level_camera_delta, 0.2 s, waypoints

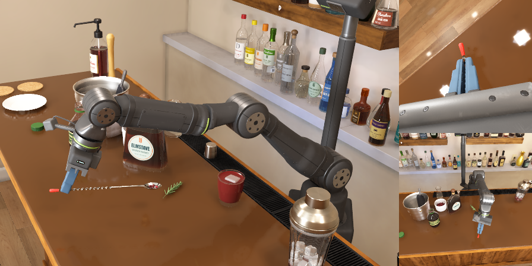R -289 646 990, -40 91 -5, -14 0 99, 4. Camera 747, 2 44 90, 100 -4 0

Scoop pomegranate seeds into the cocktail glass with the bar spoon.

R504488511500499501496
